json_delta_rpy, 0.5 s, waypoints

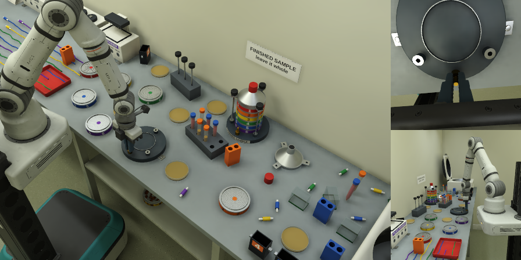R 223 -327 47, -5 1 -100, -21 -98 0, 8. Base. Camera -534 -1040 1203, 60 34 -72, 49 -87 0

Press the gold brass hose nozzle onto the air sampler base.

{"arm": {"position": {"x": -0.8, "y": -0.5, "z": 1.8}, "grip": 0.21}}
